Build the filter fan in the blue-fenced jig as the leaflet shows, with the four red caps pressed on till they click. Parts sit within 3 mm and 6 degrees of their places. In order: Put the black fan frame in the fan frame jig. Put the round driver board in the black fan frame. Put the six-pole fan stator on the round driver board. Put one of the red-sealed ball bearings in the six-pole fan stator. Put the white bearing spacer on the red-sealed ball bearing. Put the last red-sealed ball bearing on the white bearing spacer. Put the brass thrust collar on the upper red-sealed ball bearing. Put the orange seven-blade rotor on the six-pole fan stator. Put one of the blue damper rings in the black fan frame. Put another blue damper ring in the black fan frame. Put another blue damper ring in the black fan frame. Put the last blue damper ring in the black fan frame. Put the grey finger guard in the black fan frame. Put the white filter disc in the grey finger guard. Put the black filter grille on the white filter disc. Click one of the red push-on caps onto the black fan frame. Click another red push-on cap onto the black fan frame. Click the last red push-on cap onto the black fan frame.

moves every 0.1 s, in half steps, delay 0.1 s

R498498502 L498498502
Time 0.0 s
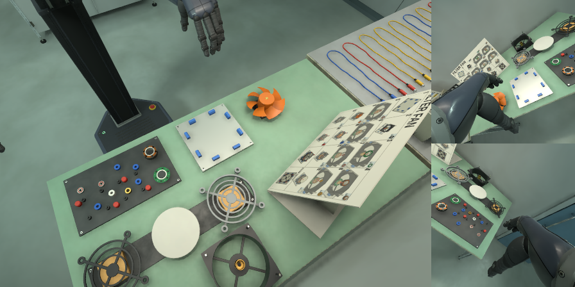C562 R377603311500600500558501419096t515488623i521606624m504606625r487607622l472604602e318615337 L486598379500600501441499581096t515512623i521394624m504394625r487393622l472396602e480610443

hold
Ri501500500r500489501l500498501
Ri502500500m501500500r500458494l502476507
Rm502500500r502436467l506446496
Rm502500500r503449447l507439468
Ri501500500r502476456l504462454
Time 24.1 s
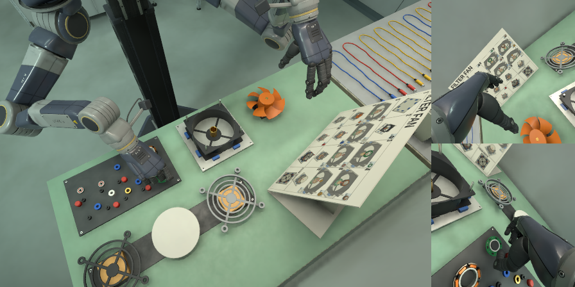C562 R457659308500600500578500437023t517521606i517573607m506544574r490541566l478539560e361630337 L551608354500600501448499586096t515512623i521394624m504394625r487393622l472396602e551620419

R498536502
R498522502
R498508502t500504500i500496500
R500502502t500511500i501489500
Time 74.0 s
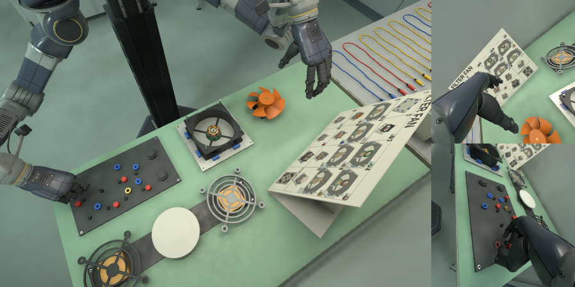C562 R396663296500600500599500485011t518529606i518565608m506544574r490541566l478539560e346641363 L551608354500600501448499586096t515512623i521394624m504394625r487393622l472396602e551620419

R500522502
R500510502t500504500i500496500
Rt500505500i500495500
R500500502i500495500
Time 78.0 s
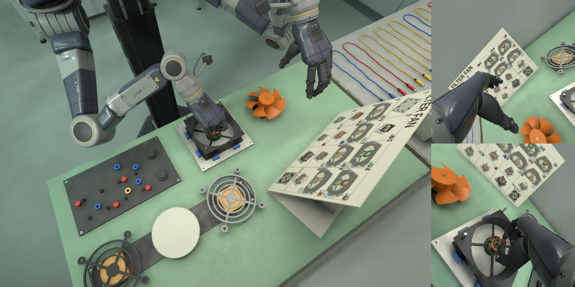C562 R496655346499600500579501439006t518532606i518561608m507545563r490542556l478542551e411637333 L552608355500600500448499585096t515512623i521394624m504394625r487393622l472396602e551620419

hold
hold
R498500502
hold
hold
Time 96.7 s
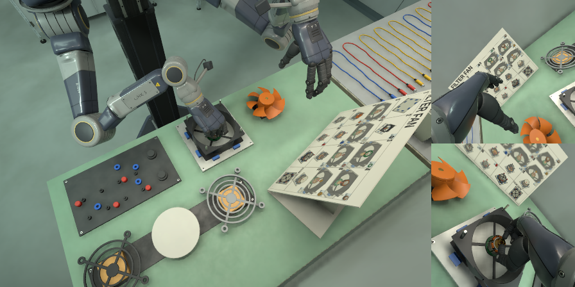C562 R497659345500600500579500438006t518532607i518560608m507545563r490543556l478541551e409640335 L552608355500600500448499586096t515512623i521394624m504394625r487393622l472396602e551620419

R498504498
hold
R500504498
R500504500
hold
hold
R498504500
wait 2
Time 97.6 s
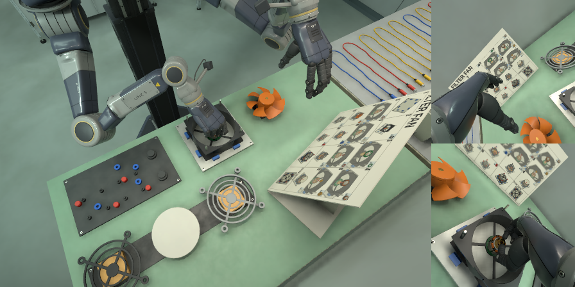C562 R497659345500600500579500438006t518532607i519560608m507545563r490543556l478541551e409640335 L551608355500600500448500586096t515512623i521394624m504394625r487393622l472396602e551620419

Rt500504498i500496499
Rt501500500i500499500
R498502500t500498500i500502500
Rt500497500i500503500
R498502500t500497500
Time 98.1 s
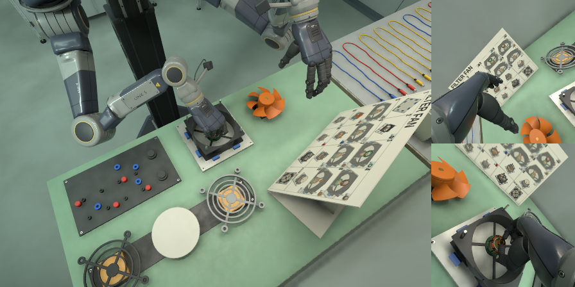C562 R497659345500600500579500438006t518531607i518560608m507545563r490543556l478541551e409640335 L551608355500600500448500586096t515512623i521394624m504394625r487393622l472396602e551620419

Ri500502500
hold
Rt500501500i500502500m500499505r500499502l500499501
Rt499501500m500498507r500497504l500498505
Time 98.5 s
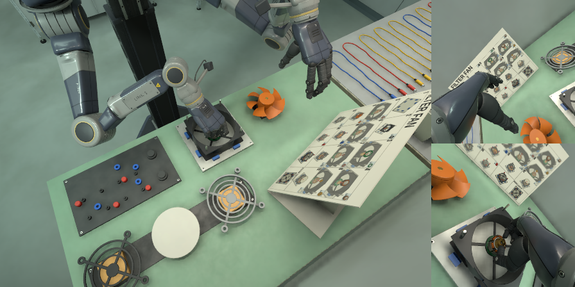C562 R497660345500600500578500438011t518528607i518563608m507545563r490543556l478541551e409641335 L552608355500600500448499586096t515512623i521394624m504394625r487393622l472396602e551620419

Ri499501500m500498507r500498506l500499504
Rm499500506r500499503l500499503
Rr500500502l500500502
Rm500500502r500500502 Li501500500r500508501l500501501
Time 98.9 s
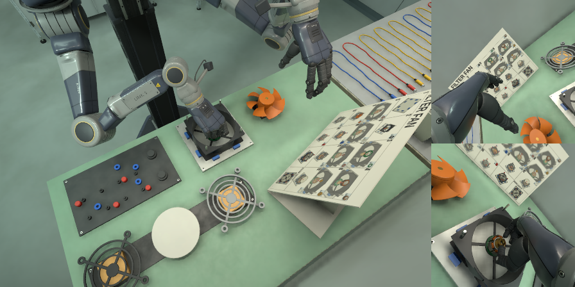C562 R497660345500600500578500438010t517529607i517565608m507543571r490540562l478540556e409641335 L552608355500600500448500586096t515512623i521394624m504394625r487393622l472396602e551620419

Rm500500501r500500503l501500502 Li502500500m501500500r500538496l502520507
Rm500500501 Li502500500m502500500r502563471l505552498
Rm500500501r500500502l501500502 Lr502554450l507563471
Rr500500502 Lr502527451l505542452
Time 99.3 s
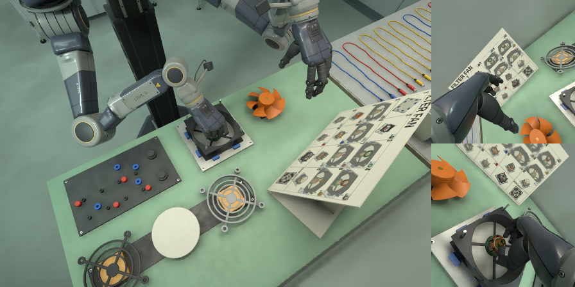C562 R497660345500600500578500438010t517529607i517565608m506544573r490540564l478540557e409640335 L552608355500600500448499586096t515512623i522395624m505394625r487418621l473408607e551620419

Rm500500501 Lr501505473
Ll500500482
Lr501500498
R498490500 L496496508500502500500t500492501i501511501m500508500r500500498l501499498e504496506
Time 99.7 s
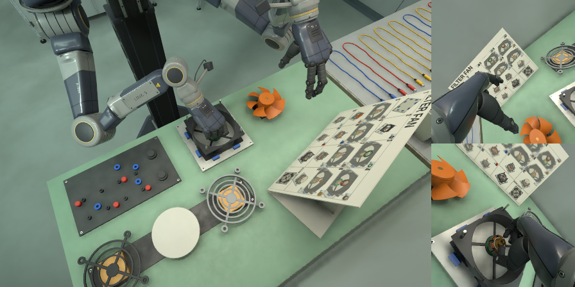C562 R497660345500600500578500438010t517529607i517565608m506543574r490540566l479540559e409640335 L552608355500600500448499585096t515512623i523394624m506394625r490460568l478462563e551620419

R498474500 L490490522500506500500t500488501i501515501m500512500e514488524
R496452502500502500500 L486488540500510500500t500488501i500513500m500512500e522484542
R494430502500504500500 L482490556500516500500t500488500i500504500m500512500e522490554
R492420498500504500500 L480496558500518500500t500494500i500505500m500505500e518494558
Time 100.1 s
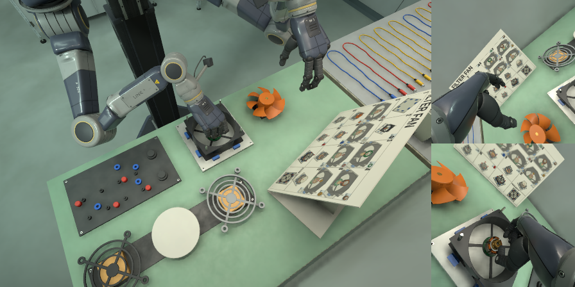C562 R497654345500600500578500437010t517529607i517565608m506543574r490540566l479540559e411638333 L550607359500600501452500588080t515501624i524409625m506405625r490460566l479461560e554618424

R486422494500506500500 L482502548500516500500t500494500m500505500e512496554
R478426490500506500500 L486510536500514500500t500496500i500503500m500501500e508502550
R470432486500506500500e506456476 L488520530500514500500t500489500i500505500m500506499r500499498l500500498e504510552
R462436482500506500500e486444468 L488532528500514502500t500498500i500502500m500501500r500499500l500501500e498518556
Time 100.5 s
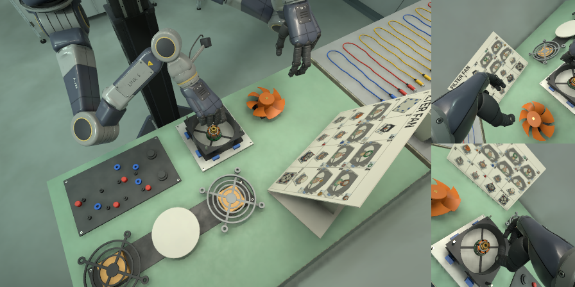C562 R494637344500600500575500434010t517529607i517565608m506543574r490540566l479540559e417629329 L547608370501600500463500593066t515493624i524413625m506412625r490460566l479461560e557618436

R454438478500506500500e468434462 L490542526500518502500t500502500i499500500m500501500e490526558
R448446476500508500500e454432464 L490552522500522500500i500498500r500500501l500500501e486530562
R444456472500508500500e440438468 L490562518500524500500e480536564
R438464468500506500500e428444474 L492574514500526500500e468552552
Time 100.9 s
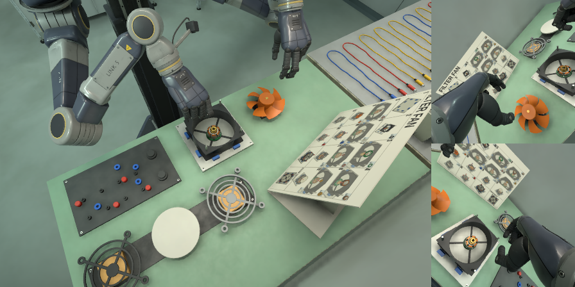C562 R485624339500600500572500430010t517529607i517565608m506543574r490540566l479540559e411615321 L545617375500600500477500597063t515492624i523414625m506414625r490459566l479461560e555623450

R432468466500506500500e416448482 L494582510500528500500e456566538
R426474464500508500500e402448492 L496582508498526500500e450566530
R420482460502510500500e386448502 L496576506498524500500e452556524
R414488458502510500500e372452516 L496564504500518500500
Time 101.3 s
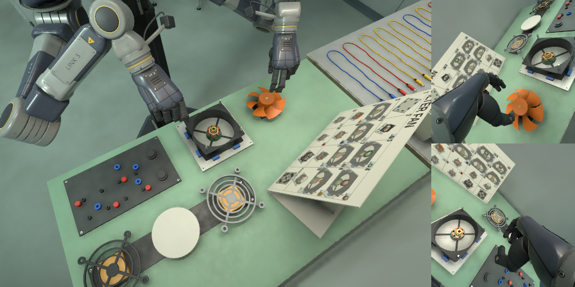C562 R472617332500600499568499427010t517529607i517565608m506543574r490540566l479540559e392603317 L544633377500600500495500600064t515493624i524414625m506414625r490459566l478461560e546636460

R410492454500510500500e376472530 L498546502500512498500
R408494454500510500500e394500540 L498526502500508498500
R408496454500508500500
R408500454500508500500
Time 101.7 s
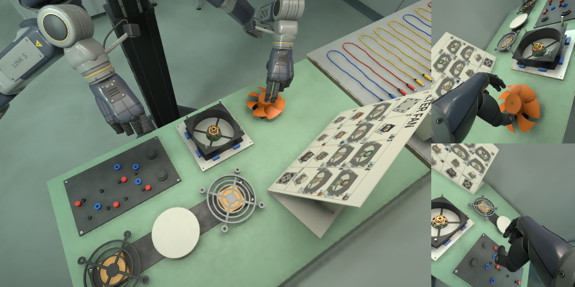C562 R451615321500600500562500421010t517529607i517565608m506543574r490540566l479540559e365597323 L544646378500600500508500600064t515493624i524414625m506414625r490459566l478461560e539643463

R408502454500510502500
R410502454500510502500e436530552
R410502454500508500500e442526556
R414502458500508500500
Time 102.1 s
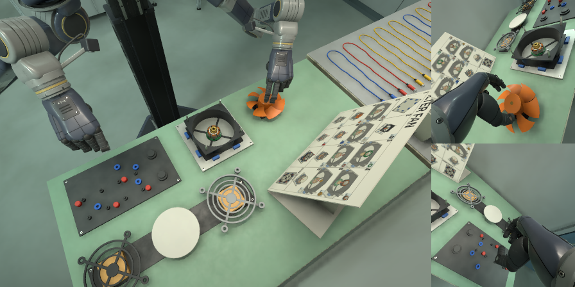C562 R430615310500600500556500417010t517529607i517565608m506543574r490540566l479540559e349605335 L544646378500600500508500600064t515493624i524414625m506414625r490459566l478461560e539643463

R424502462498508500500
R442504470 L500500502
R460506480500502502500
R478506490500502502500
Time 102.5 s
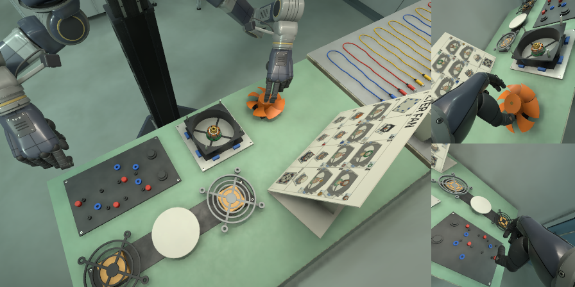C562 R414616301501600500552499415010t517529607i517565608m506543574r490540566l479540559e340611345 L544646378500600500508500600064t515493624i524414625m506414625r490459566l478461560e539643463

R492502498
hold
hold
hold
hold
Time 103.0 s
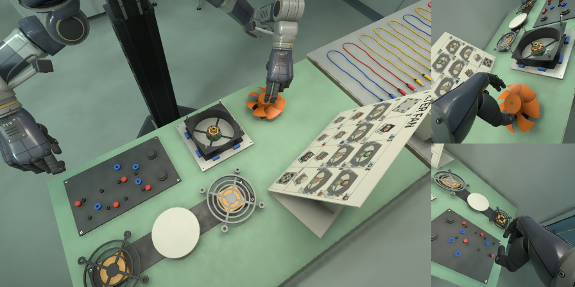C562 R411617300500600500551500414010t517529607i517565608m506543574r490540566l479540559e339612347 L544646378500600500508500600064t515493624i524414625m506414625r490459566l478461560e539643463

R500500504 L498498504
hold
R500498504
hold
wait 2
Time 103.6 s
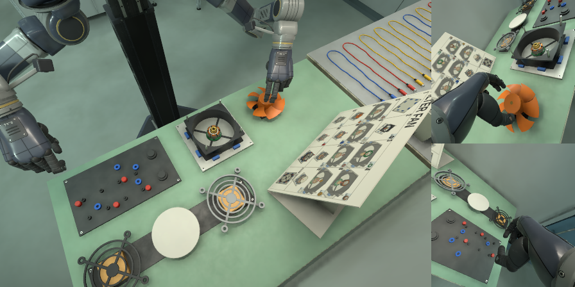C562 R411617300500600500551500414010t517529607i517565608m506543574r490540566l479540559e339612347 L544646378500600500508500600064t515493624i524414625m506414625r490459566l478461560e539643463

R500500502
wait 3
L500504502500504500500
L500508502500510500500
L502512500500518500500
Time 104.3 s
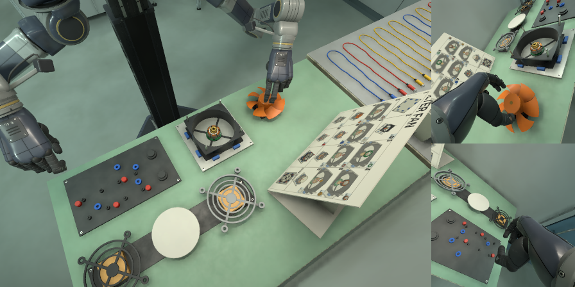C562 R411617300500600500551500414010t517529607i517565608m506543574r490540566l479540559e340612347 L544647378500600500510500599064t515493624i524414625m506414625r490459566l478461560e539643463

L502516500500524500500
L500520502500524502500
L500526502500518502500
L500528502500510500500
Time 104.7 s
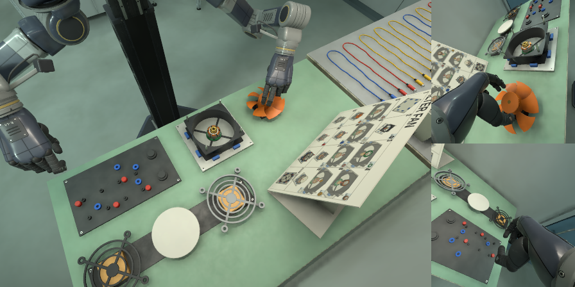C562 R411617300500600500551500414010t517529607i517565608m506543574r490540566l479540559e340612347 L544650378500600500525500597064t515493624i524414625m506414625r490459566l478461560e539644462

L500526502
L500516502
L500508502t500495500i500504500m500504500
Lt500488500i500512500m500512500
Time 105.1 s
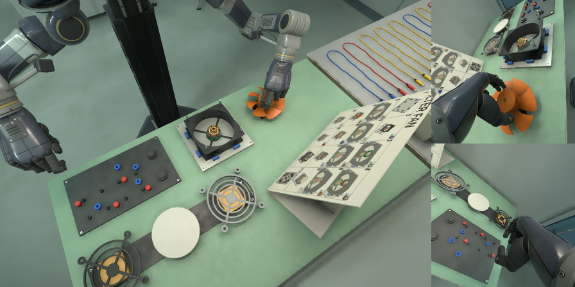C562 R411617300500600500551500414010t517529607i517565608m506543574r490540566l479540559e340612347 L544656378499600500529500596064t515493624i524414625m506414625r490459566l478461560e536646463

L500502502
Lt500496500i500501500m500501500r500500499
Lt500491499i499500500m500500499r500500497l500500498
Lt501486498i499503499m500503498l501500497
Li499505499r500500497
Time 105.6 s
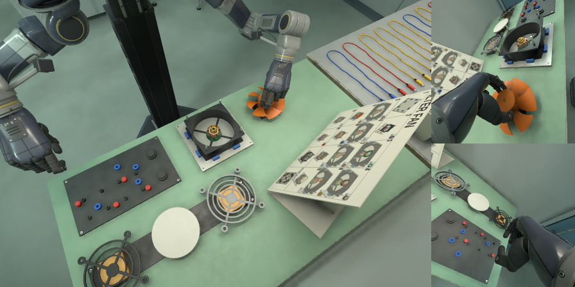C562 R411617300500600500551500414010t517529607i517565608m506543574r490540566l479540559e340612347 L544656378500600500529500596052t515486625i524420626m506420625r490459565l478461559e535647463

Lt501486498i499509499m500509499r500500497l501499497
Lr500500497
Lr500500497l500500498
Lr500500497l500500498
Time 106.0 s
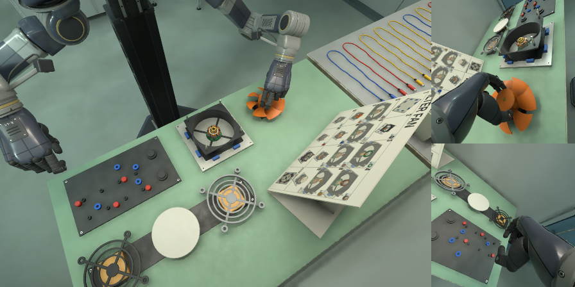C562 R411617300500600500551500414010t517529607i517565608m506543574r490540566l479540559e340612347 L544656378500600500529500596049t515485624i523420625m506420625r490459561l479460555e535647463

hold
L500494502r500499497l500499498
L500488502
L498470502
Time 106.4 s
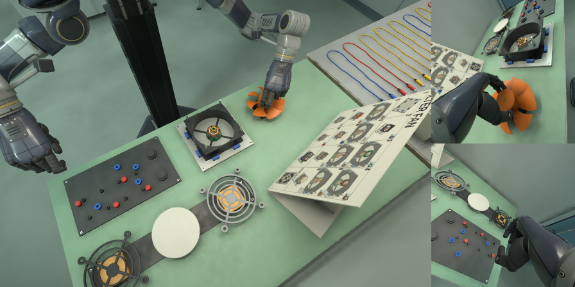C562 R411617300500600500551500414010t517529607i517565608m506543574r490540566l479540559e340612347 L544656378500600500529500596049t515485624i523421625m506420625r490459558l478460553e536646463

L498452500r500499499l500499498
L494442498e536466490
L488442496e536464488
L482446490i500508499r499499499e532468482
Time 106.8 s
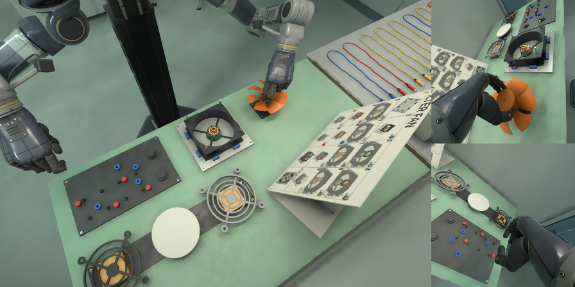C562 R411617300500600500551500414010t517529607i517565608m506543574r490540566l479540559e340612347 L543645377500600500529500596049t515485624i523421625m506420625r490458556l478459551e541641461

L474450486e530470476
L466458480
L460466476
L454472470
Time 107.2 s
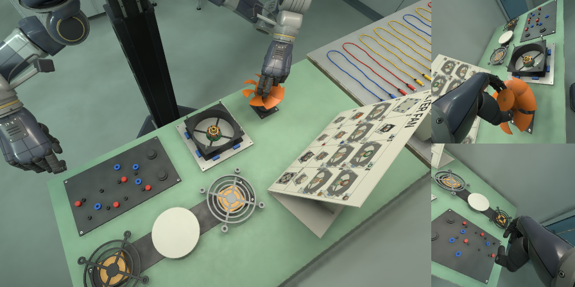C562 R411617300500600500551500414010t517529607i517565608m506543574r490540566l479540559e340612347 L537635373500600500529500596049t515485624i524421625m506421625r490457556l478458551e548635456

L446478466
L438486462
L430490458e510482446
L422494452e508480438
